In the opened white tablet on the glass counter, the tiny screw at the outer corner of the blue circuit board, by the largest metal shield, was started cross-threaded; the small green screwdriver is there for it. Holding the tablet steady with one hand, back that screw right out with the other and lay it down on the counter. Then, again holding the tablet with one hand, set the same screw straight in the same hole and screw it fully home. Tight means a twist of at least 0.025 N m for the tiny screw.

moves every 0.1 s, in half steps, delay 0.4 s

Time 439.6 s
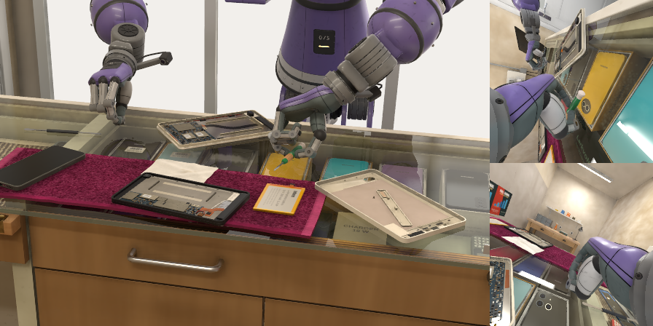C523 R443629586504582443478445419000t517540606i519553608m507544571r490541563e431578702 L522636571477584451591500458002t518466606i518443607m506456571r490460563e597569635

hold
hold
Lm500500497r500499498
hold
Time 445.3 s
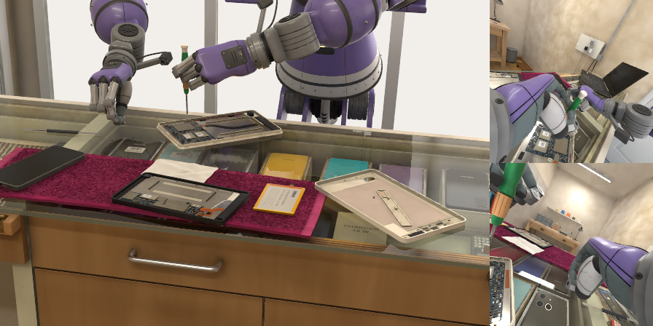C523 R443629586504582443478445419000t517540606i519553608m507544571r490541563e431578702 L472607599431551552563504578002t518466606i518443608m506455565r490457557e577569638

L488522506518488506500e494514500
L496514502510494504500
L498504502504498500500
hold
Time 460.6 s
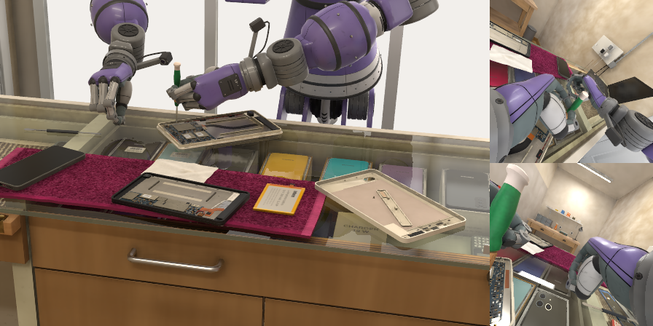C523 R443629586504582443478445419000t517540606i519553608m507544571r490541563e431578702 L468617607420530551549485586002t518466606i519443608m506455565r490457557e581576636

L498494498
L498496498
L498498498
hold
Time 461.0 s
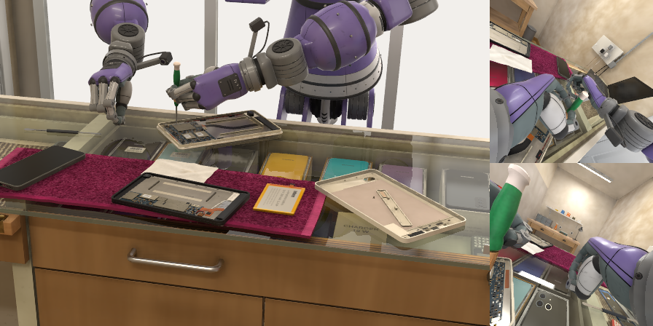C523 R443629586504582443478445419000t517540606i519553608m507544571r490541563e431578702 L468617607420530552549485586002t518466606i519443608m506455565r490457557e581576636

hold
hold
hold
hold
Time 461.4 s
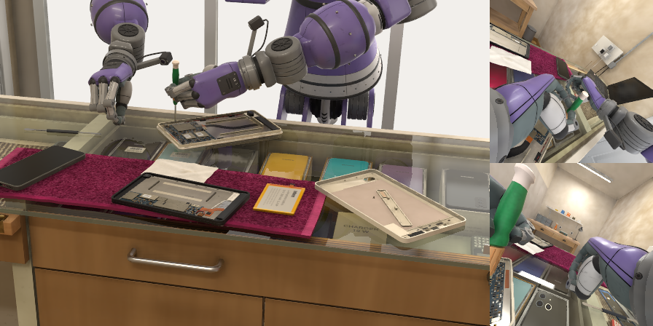C523 R443629586504582443478445419000t517540606i519553608m507544571r490541563e431578702 L468616607420530551549485586002t518466606i519443608m506455565r490457557e580576637

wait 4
L500500498502500502500
L500502496506500504500
L502502496508500504500
L500502496506500502500
L500502494506500502500
L500506496506500504500
L502506496506500504500
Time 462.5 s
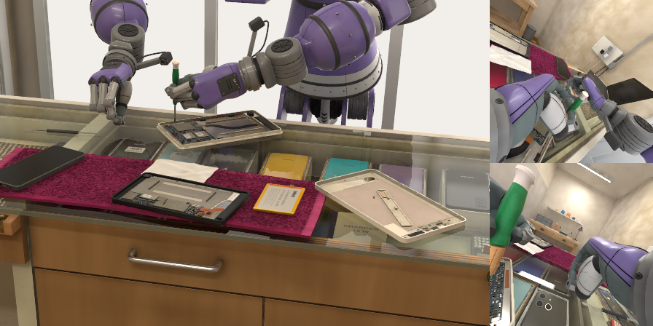C523 R443629586504582443478445419000t517540606i519553608m507544571r490541563e431578702 L468616606419528552549484585002t518466606i519443608m506455565r490457557e580577637

L502506496508500504500e496504502
L502504496508500504500
L502504496506500502500
hold
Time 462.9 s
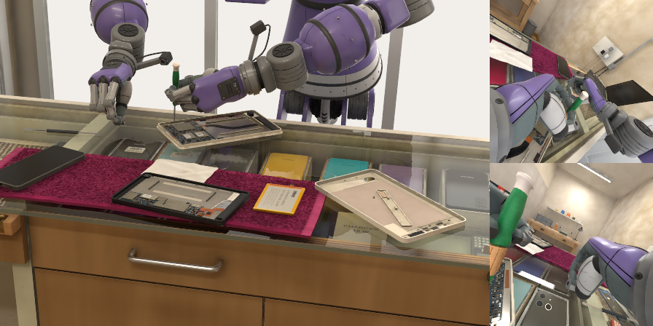C523 R443629586504582443478445419000t517540606i519553608m507544571r490541563e431578702 L468617606419524553550481585002t518466606i519443608m506455565r490457557e580579637

hold
hold
hold
hold
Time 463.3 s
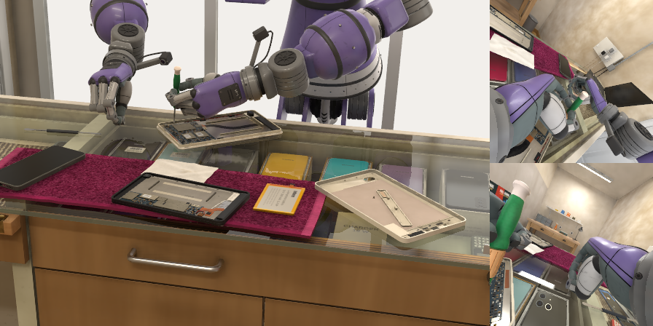C523 R443629586504582443478445419000t517540606i519553608m507544571r490541563e431578702 L468618605418519554550478583002t518466606i519443608m506455565r490457557e579580637

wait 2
L500500502
L502500502
L502500502
L504500502
hold
L504500502
hold
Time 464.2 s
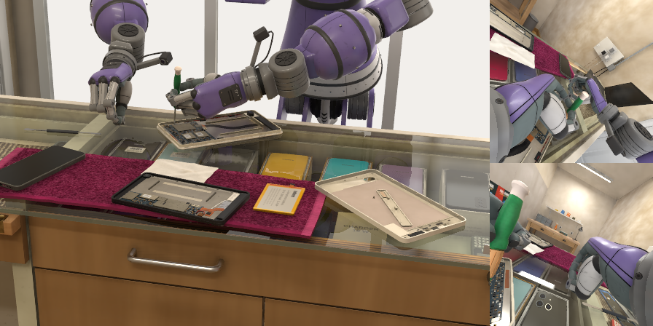C523 R443629586504582443478445419000t517540606i519553608m507544571r490541563e431578702 L468618605418519555550477583002t518466606i519443608m506455565r490457557e579580637

L502500502
L502500502
L504500502
hold
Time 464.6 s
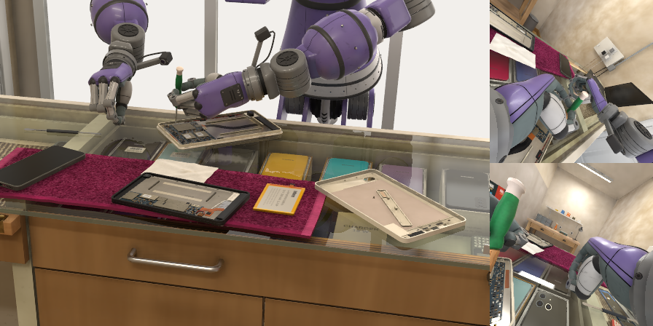C523 R443629586504582443478445419000t517540606i519553608m507544571r490541563e431578702 L469618605418519554550477583002t518466606i519443608m506455565r490457557e580579637

L504500500
hold
hold
hold
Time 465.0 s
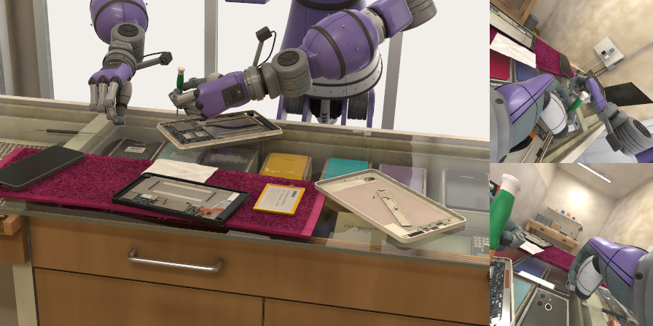C523 R443629586504582443478445419000t517540606i519553608m507544571r490541563e431578702 L470618606418519555550477583002t518466606i519443608m506455565r490457557e581579636

hold
hold
hold
hold
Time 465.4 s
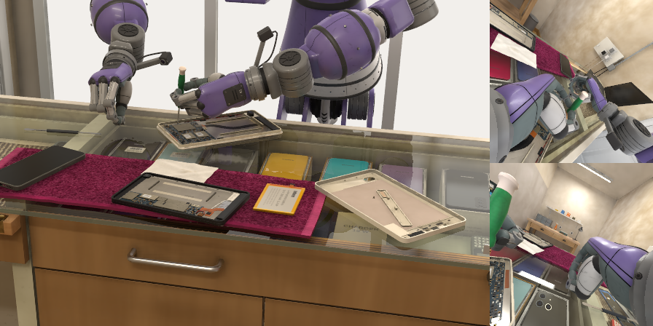C523 R443629586504582443478445419000t517540606i519553608m507544571r490541563e431578702 L470618606418519555550477583002t518466606i519443608m506455565r490457557e581579636

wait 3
L500498498
L500496496
L500494498
L504494500
L508496502
L510500502
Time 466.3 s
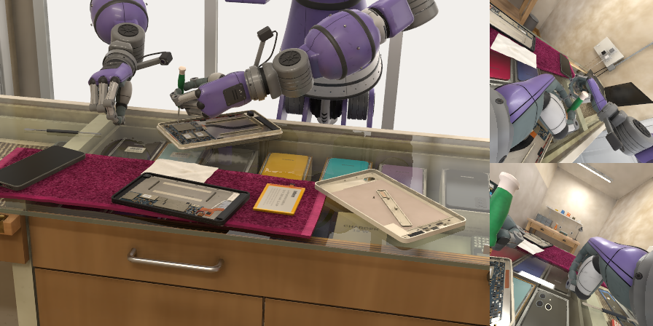C523 R443629586504582443478445419000t517540606i519553608m507544571r490541563e431578702 L470617605418519555550477583002t518466606i519443608m506455565r490457557e581579636

L508502504
L506502502
L502504502
hold
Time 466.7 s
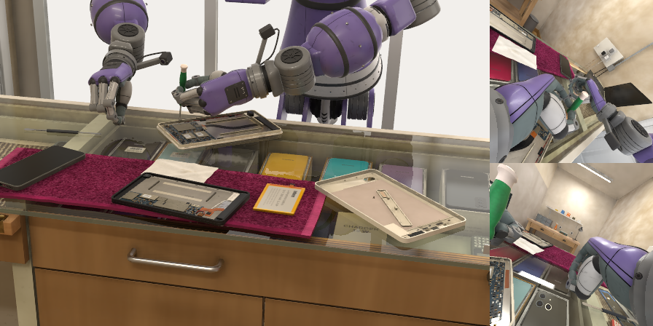C523 R443629586504582443478445419000t517540606i519553608m507544571r490541563e431578702 L471616606418519555550477583002t518466606i519443608m506455565r490457557e582578636

L500504500
hold
hold
hold
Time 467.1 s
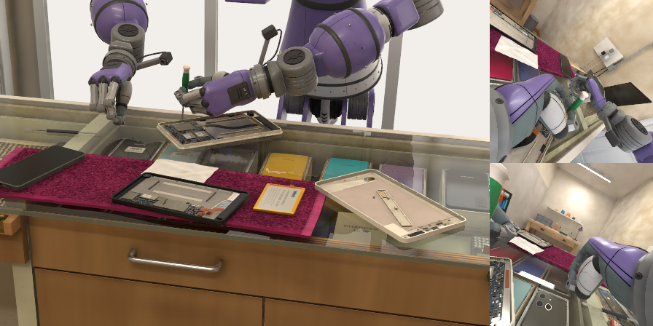C523 R443629586504582443478445419000t517540606i519553608m507544571r490541563e431578702 L472617606418519555550477583002t518466606i519443608m506455565r490457557e584578636

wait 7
L498500498
hold
L496502498
hold
L496500500
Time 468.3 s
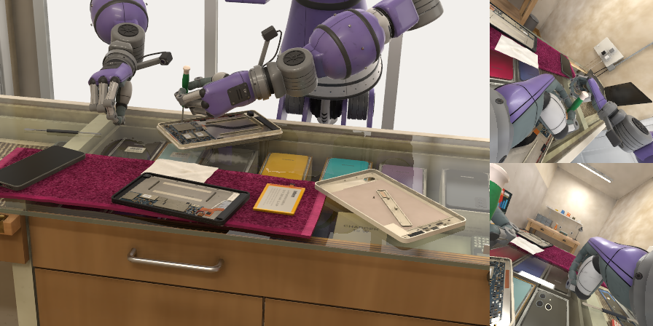C523 R443629586504582443478445419000t517540606i519553608m507544571r490541563e431578702 L472617606418519555550477583002t518466606i519443608m506455565r490457557e584579636

hold
L498498498
hold
hold
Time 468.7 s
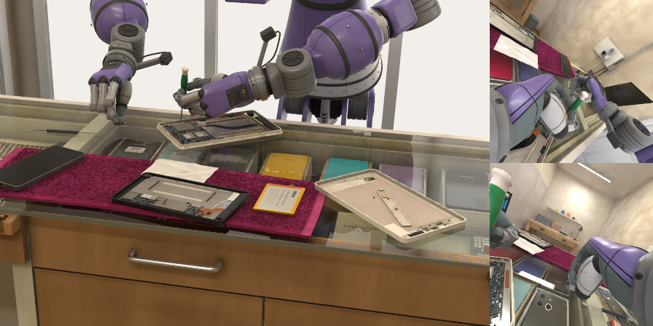C523 R443629586504582443478445419000t517540606i519553608m507544571r490541563e431578702 L471618606418519555550477583002t518466606i519443608m506455565r490457557e583579636

hold
hold
hold
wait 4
L502500500
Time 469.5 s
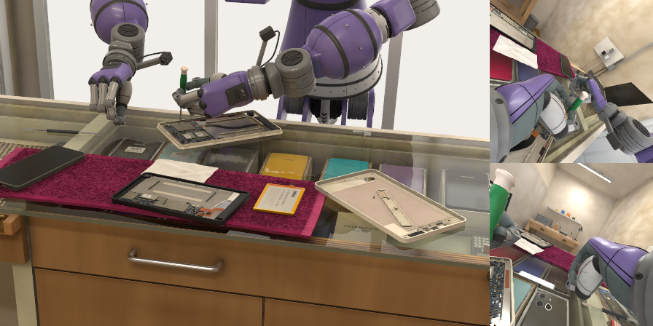C523 R443629586504582443478445419000t517540606i519553608m507544571r490541563e431578702 L471617605418519555550477583002t518466606i519443608m506455565r490457557e582579636

L504500502
L504500502
L504500502
L502500502
L500500504
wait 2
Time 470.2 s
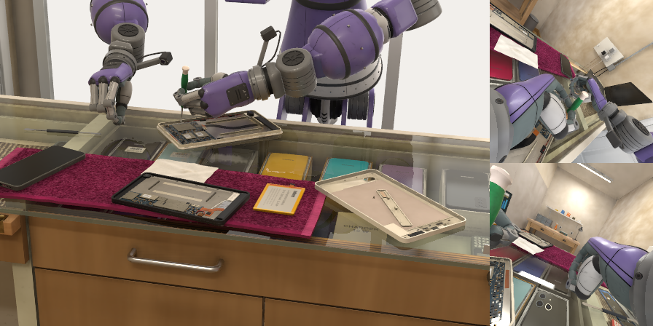C523 R443629586504582443478445419000t517540606i519553608m507544571r490541563e431578702 L472617606418519555550477583002t518466606i519443608m506455565r490457557e583579636

L498502498
hold
L496500498
hold
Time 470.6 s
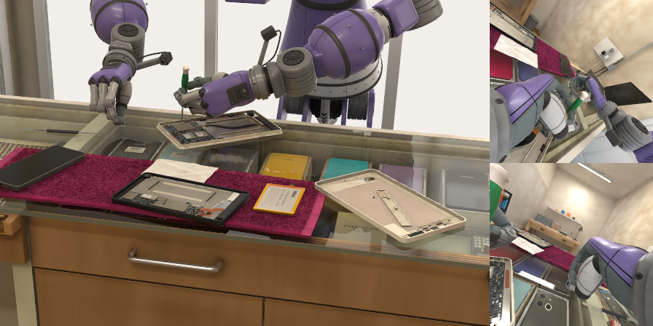C523 R443629586504582443478445419000t517540606i519553608m507544571r490541563e431578702 L472617606418519555550477583002t518466606i519443608m506455565r490457557e584579636

L496500498
hold
L498500500
hold
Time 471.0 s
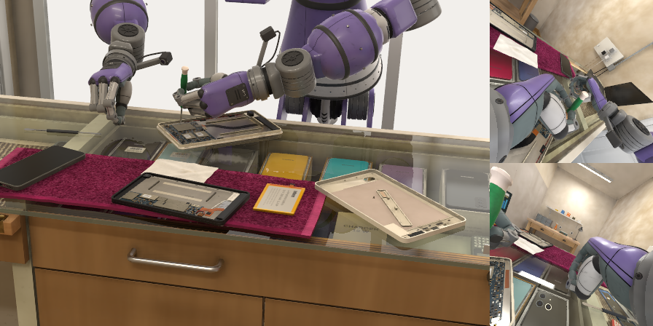C523 R443629586504582443478445419000t517540606i519553608m507544571r490541563e431578702 L471618606418519555550477583002t518466606i519443608m506455565r490457557e583579636

hold
hold
hold
hold
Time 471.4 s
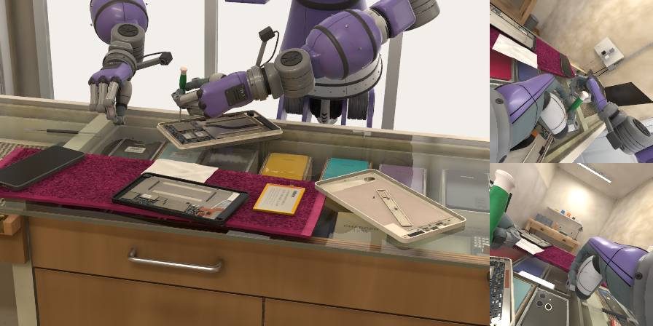C523 R443629586504582443478445419000t517540606i519553608m507544571r490541563e431578702 L471618606418519555550477583002t518466606i519443608m506455565r490457557e582579636

hold
hold
hold
hold
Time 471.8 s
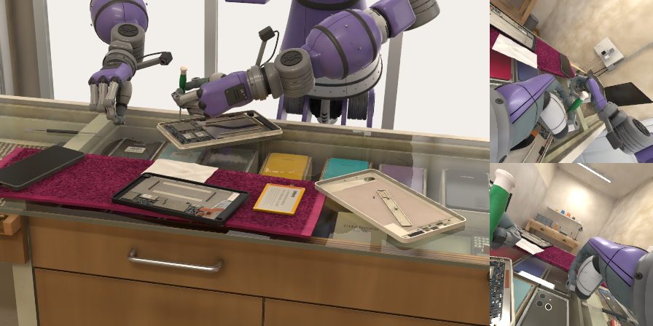C523 R443629586504582443478445419000t517540606i519553608m507544571r490541563e431578702 L471618606418519555550477583002t518466606i519443608m506455565r490457557e582579636

hold
L502500502
L502500504
hold
hold
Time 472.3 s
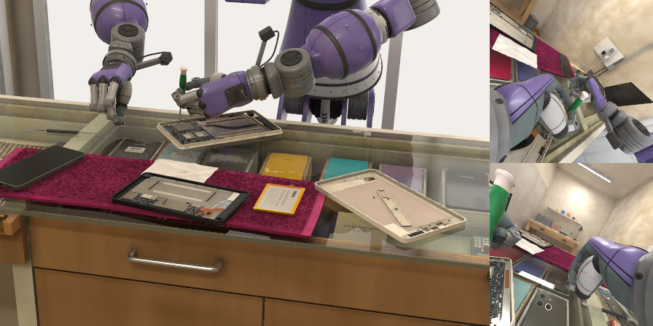C523 R443629586504582443478445419000t517540606i519553608m507544571r490541563e431578702 L471617606418519555550477583002t518466606i519443608m506455565r490457557e582579636

L500500500
L498500500
hold
L498500500
L498500498
L496500498
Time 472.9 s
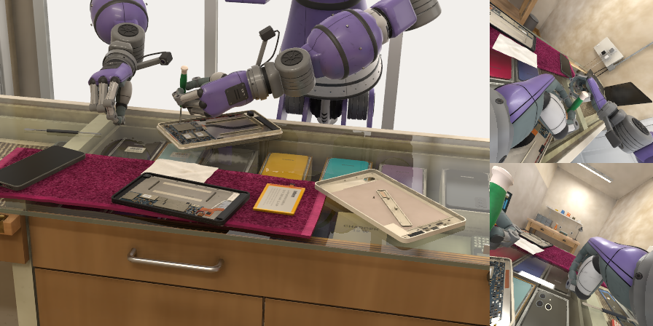C523 R443629586504582443478445419000t517540606i519553608m507544571r490541563e431578702 L471617606418519555550477583002t518466606i519443608m506455565r490457557e583579636

hold
L496500500
hold
hold
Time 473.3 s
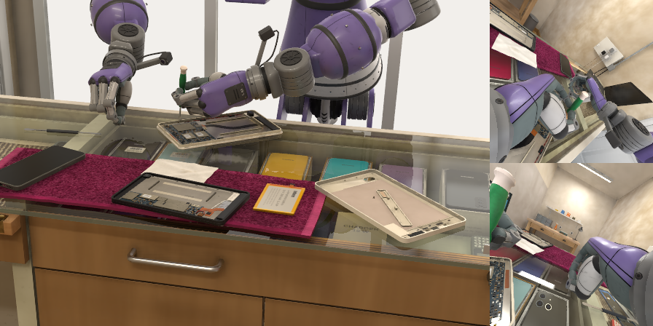C523 R443629586504582443478445419000t517540606i519553608m507544571r490541563e431578702 L471617606418519555550477583002t518466606i519443608m506455565r490457557e582579636

hold
hold
hold
hold
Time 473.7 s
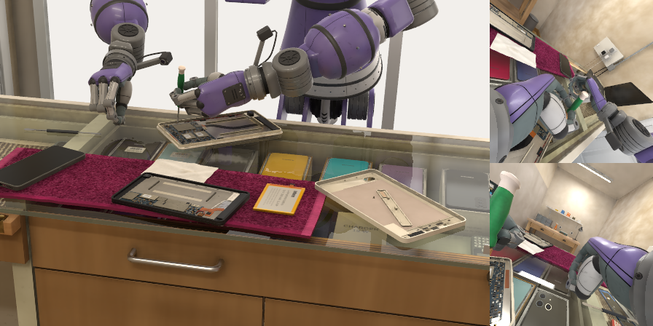C523 R443629586504582443478445419000t517540606i519553608m507544571r490541563e431578702 L470617606418519555550477583002t518466606i519443608m506455565r490457557e581579636

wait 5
L502500502
hold
hold
hold
L498502500
L496502500
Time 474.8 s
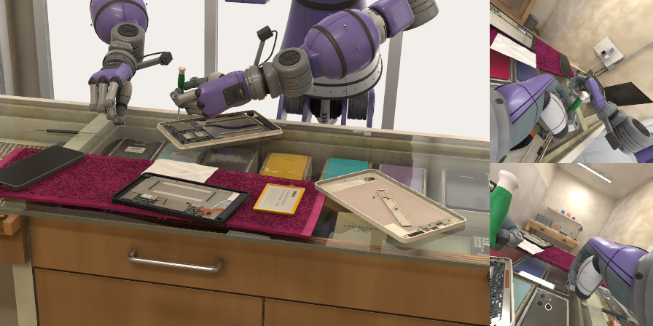C523 R443629586504582443478445419000t517540606i519553608m507544571r490541563e431578702 L470617606418519555550477583002t518466606i519443608m506455565r490457557e582579636

L496500500
hold
L498500498
L498500498
L496500498
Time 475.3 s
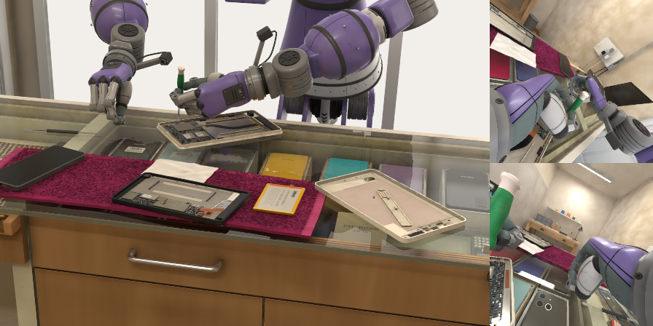C523 R443629586504582443478445419000t517540606i519553608m507544571r490541563e431578702 L470618606418519555550477583002t518466606i519443608m506455565r490457557e581579636

hold
hold
hold
hold
